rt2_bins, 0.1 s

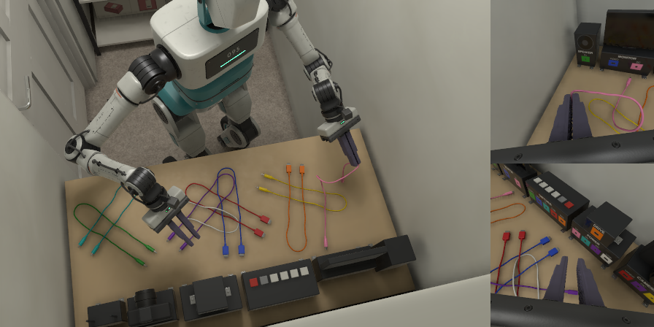R 474 -418 973, 63 11 -77, 18 -98 0, 18. L 608 135 987, 77 -2 -63, -3 -100 -1, 3. Base. Camera 738 -526 2255, -25 28 -93, 64 76 5

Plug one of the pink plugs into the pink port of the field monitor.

0 128 128 128 128 128 128 220 127 129 121 128 131 125 255 128 128 128
